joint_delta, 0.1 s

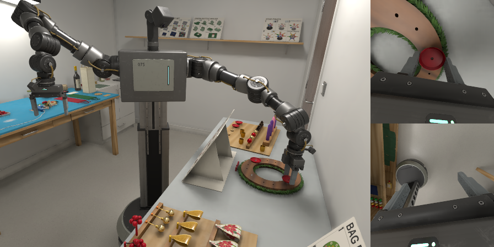R joints -13 129 5 133 -56 20 146, 344 -452 314, 0 0 -100, 0 -100 0, 110. L joints 81 39 -119 31 -64 25 -11, 583 583 63, 0 0 -100, 98 -18 0, 56. Torso joints 835. Base. Camera 1397 -44 645, -92 16 -35, 16 99 3

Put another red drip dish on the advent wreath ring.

R501500500501500500501500 L499498498497501503499490 B500500500
